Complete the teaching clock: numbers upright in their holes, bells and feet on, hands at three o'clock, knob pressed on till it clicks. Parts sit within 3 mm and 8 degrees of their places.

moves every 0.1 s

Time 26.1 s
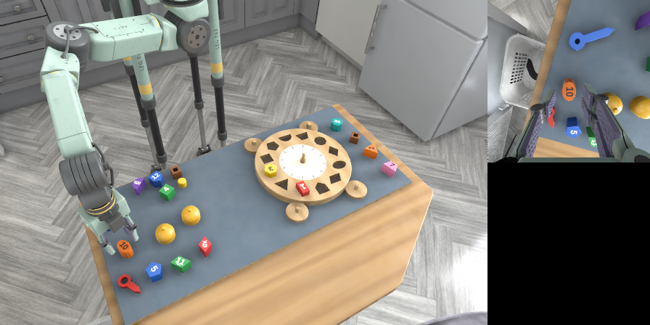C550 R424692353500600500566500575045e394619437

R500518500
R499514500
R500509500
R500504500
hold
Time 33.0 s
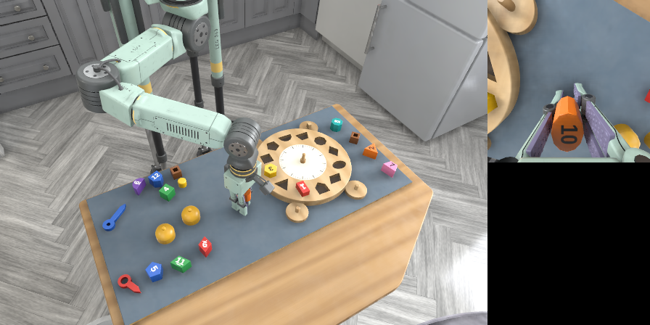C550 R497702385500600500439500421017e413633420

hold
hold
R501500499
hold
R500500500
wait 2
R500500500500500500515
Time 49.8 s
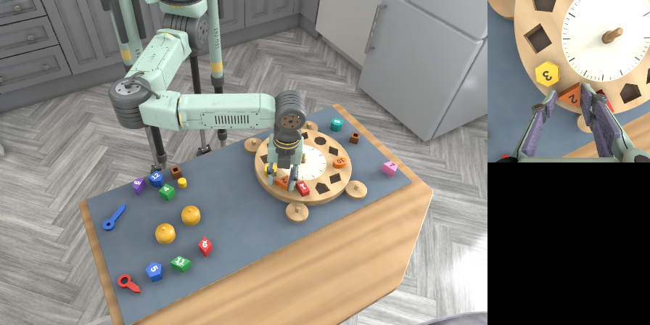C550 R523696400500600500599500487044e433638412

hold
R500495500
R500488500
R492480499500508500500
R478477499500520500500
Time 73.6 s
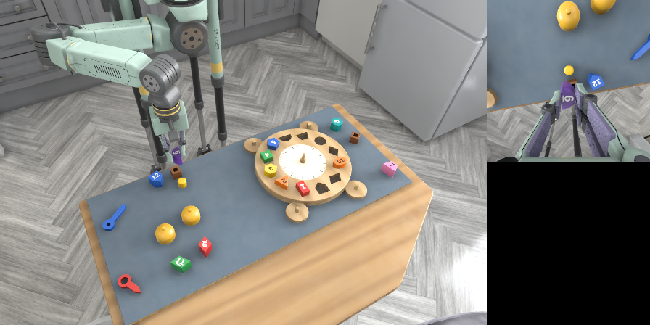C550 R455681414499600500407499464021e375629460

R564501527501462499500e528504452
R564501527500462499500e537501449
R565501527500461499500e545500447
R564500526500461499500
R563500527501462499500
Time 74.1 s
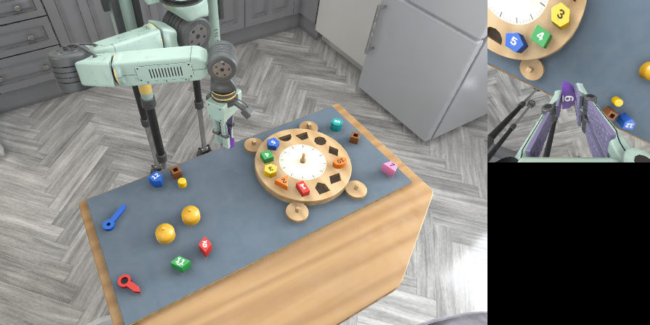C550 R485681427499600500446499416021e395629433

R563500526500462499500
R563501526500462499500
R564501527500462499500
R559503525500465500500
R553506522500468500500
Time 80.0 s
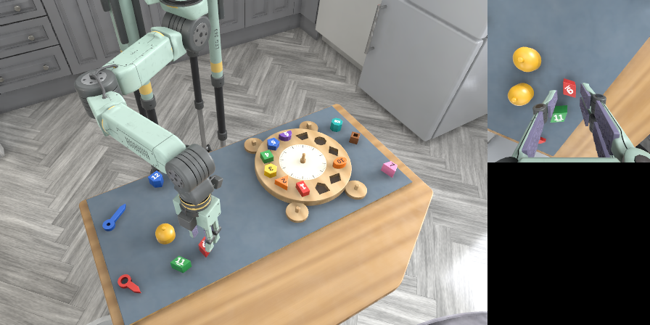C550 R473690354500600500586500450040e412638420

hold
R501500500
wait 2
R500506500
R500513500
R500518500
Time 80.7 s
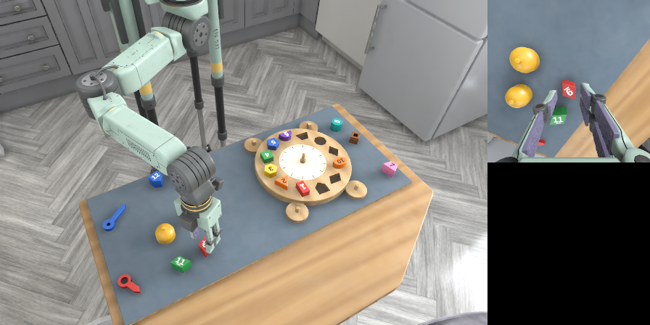C550 R473692354500600500586500449040e412639420

R500517500
R500514500500499500500
R500510500
hold
hold
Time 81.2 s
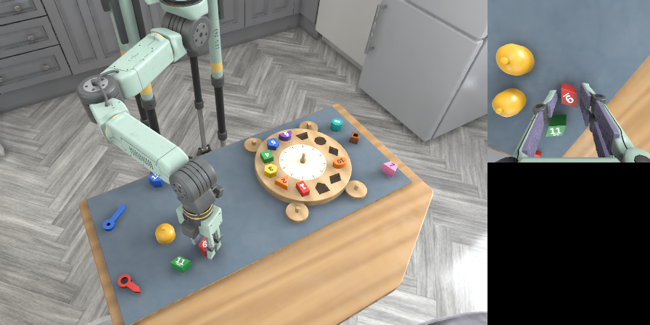C550 R473699354500600500587500450040e412642420

R500500500
hold
R500500500500500500476
hold
hold
hold
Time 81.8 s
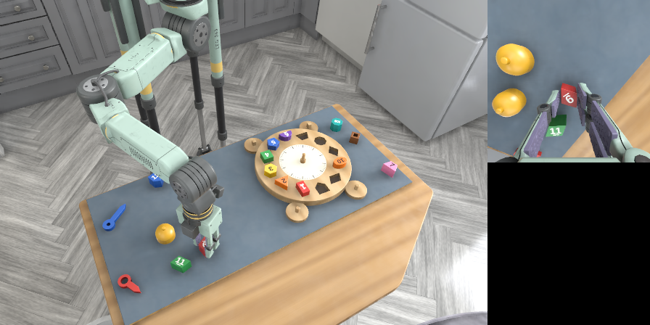C550 R473699354500600500587500450030e412642421

hold
hold
hold
hold
R500499500
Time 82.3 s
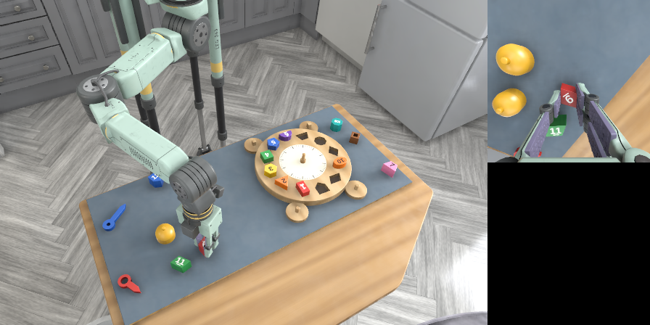C550 R473699354500600500587500450025e412642421

R500492500
R501482501
R504468503
R510460508500499500500e506483497
R526466522500497500500e508487496
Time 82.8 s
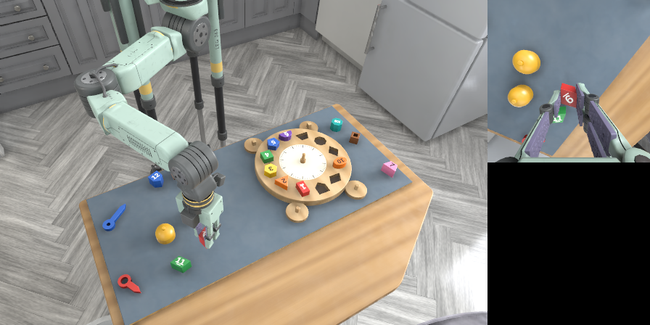C550 R475687356500600499587499450025e412637420

R543479536501495500500
R552490544501495501500
R553498546501495501500
R554501547501495500500
R554501546501495499500
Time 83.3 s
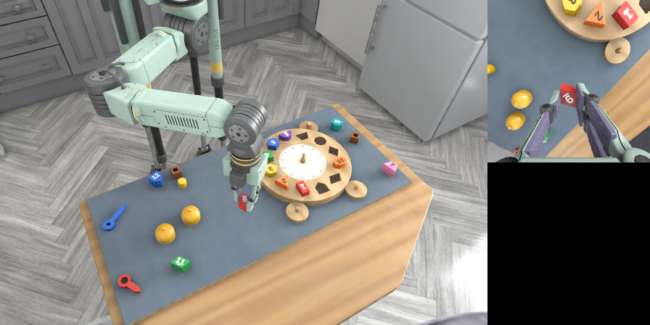C550 R501681377499600500591501458025e421634417

R553500545500495499500
R553500546500495499500
R554500547501495500500e540502489
R553500544501495500500e545502490
R554501545500495500500e547497493
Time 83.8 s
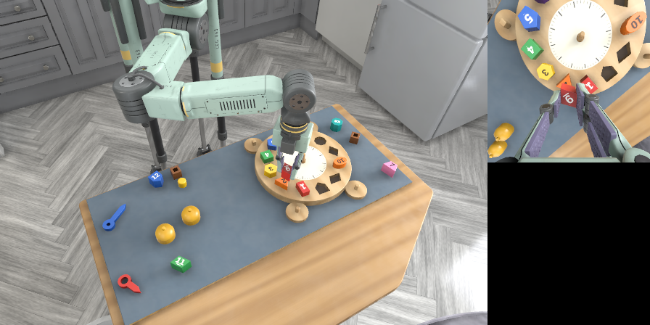C550 R529681401499600500594501467025e440633411

R553501545500495499500e549495496
R553500546500495499500e550499498
R552500545501495499500
R547505540500496500500
R540508534500496500500
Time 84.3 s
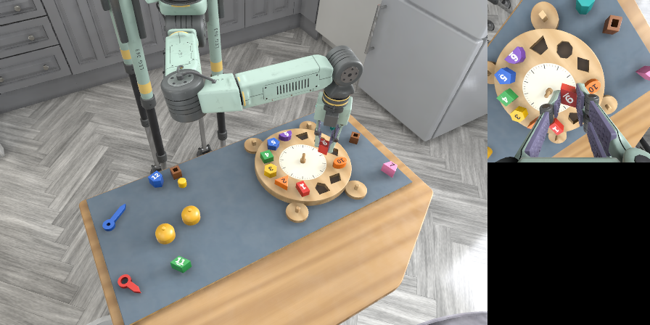C550 R555682424499600500597501475025e467632411

R529515525500497499500
R518521515
R508520506
R502514502
R499508500500499500500
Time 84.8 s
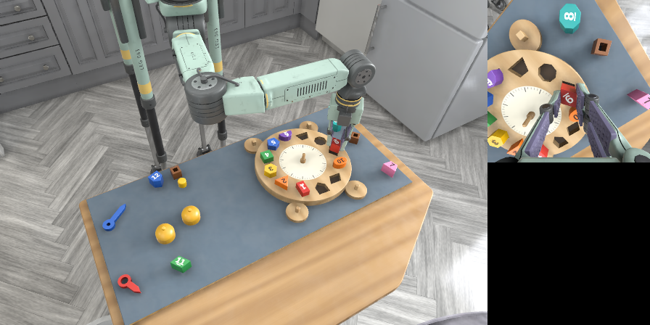C550 R564690432500600500597500477025e476635412

hold
hold
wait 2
R501500500
R501501500
R500502500
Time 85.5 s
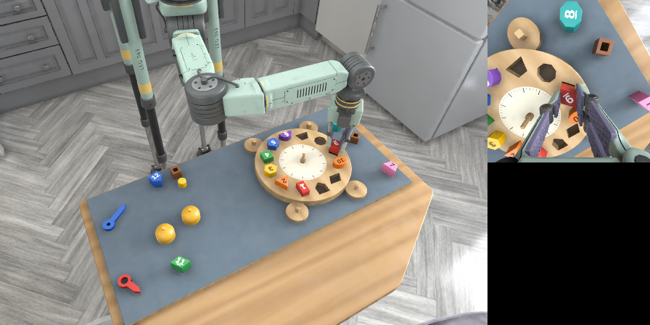C550 R564691432500600500598500478025e476636412

R500503500
R500504500
R500505500
R500506500
R500506500
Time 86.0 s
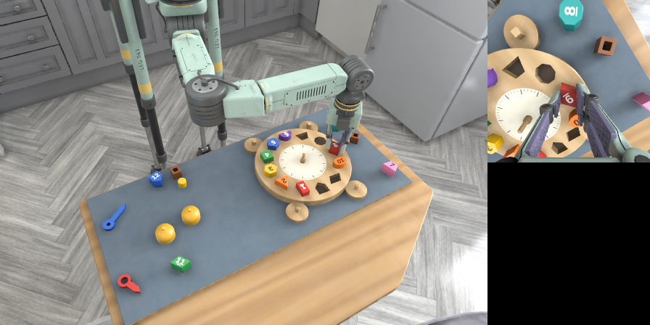C550 R564694432500600500598500478025e476637412

R500506500500500499500
R500505500
hold
hold
hold
R500500500500500500514
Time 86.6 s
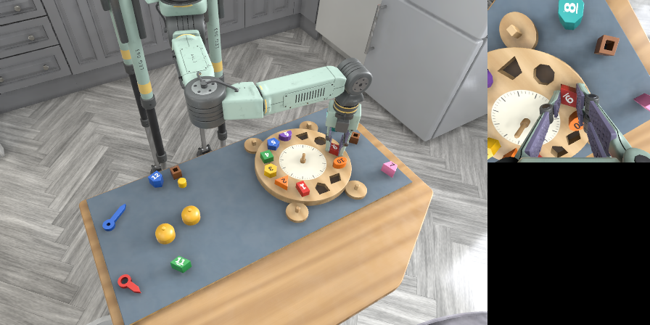C550 R564695432501600500598499478025e476638412

hold
hold
hold
R500498500
R500491500
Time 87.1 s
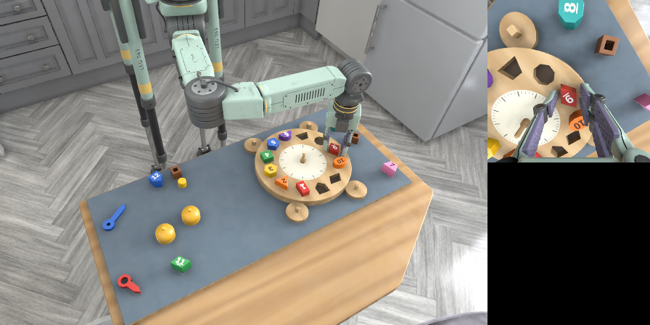C550 R564695432500600500598499478039e476638412

R503484499500497500500
R516478494500487500500
R531478488500476500500
R548484482500466500500
R557493478499461500500
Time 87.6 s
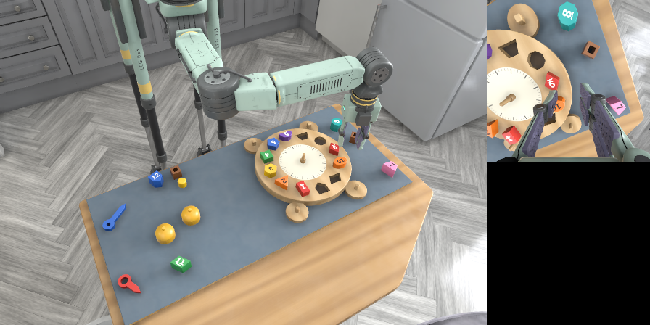C550 R576686427500600501600500509039e486633415

R559500477499461500500
R552503479499466500500
R544505483499471499500
R534507487499477499500
R519510492499486499500
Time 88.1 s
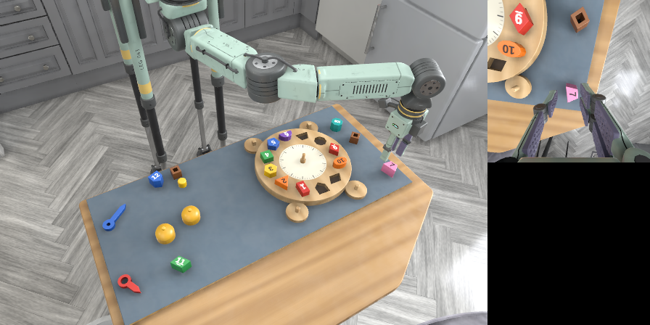C550 R601687418499600501579500562039e512633430

R509511496499493499500
R502507497
R501503499499499499500
hold
hold
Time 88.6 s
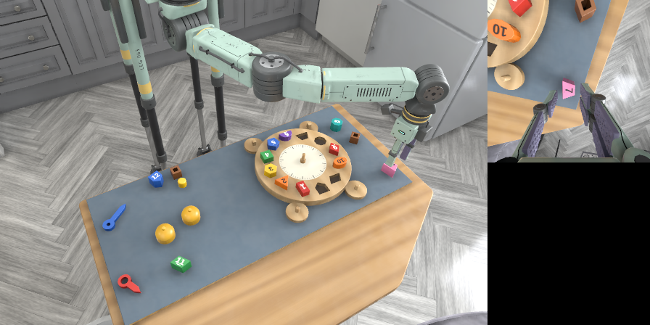C550 R603690417500600500574500567039e514635432

hold
R500506500
R500513501
R500518501
R500517500
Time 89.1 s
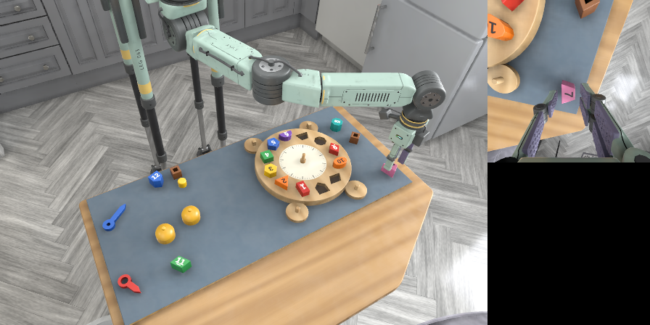C550 R603695417500600500574500567039e514637432

R500514500
R500510500
hold
hold
R500500501
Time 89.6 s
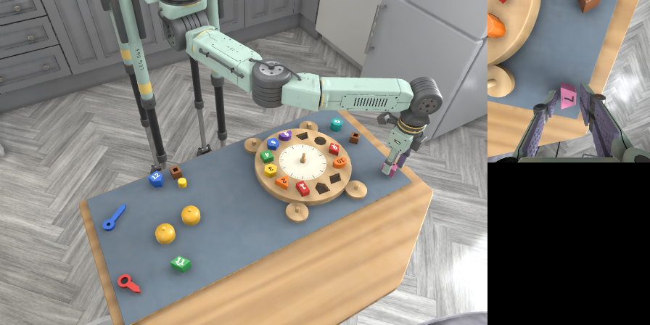C550 R603699417500600500574500567039e514639431

hold
R500500500500499500475
hold
R500500500500500500500
hold
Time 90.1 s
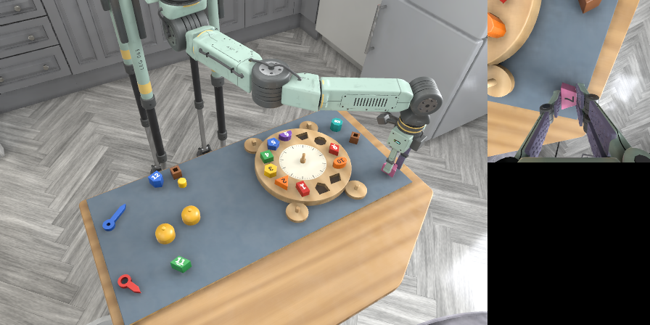C550 R603699417500600500574500567025e514639431

hold
hold
hold
hold
R500499500
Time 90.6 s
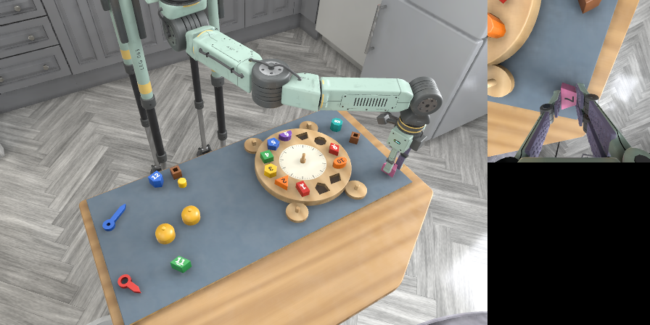C550 R603699417500600500574500567024e514639431

R500492500
R500481500500501500500
R496467502500507500500
R490460505500515500500
R474466513500528500500
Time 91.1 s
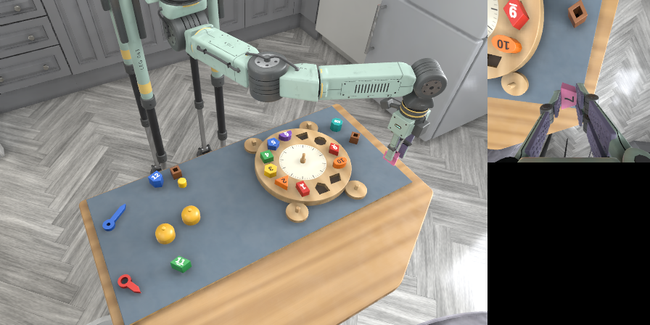C550 R601685418501600499583500555024e512633430

R457479521501539501500e457493471
R447491526501545501500e449501469
R444497528501548501500e448502473
R442500529502549501500e451498478
R443501529502547501500e453497483
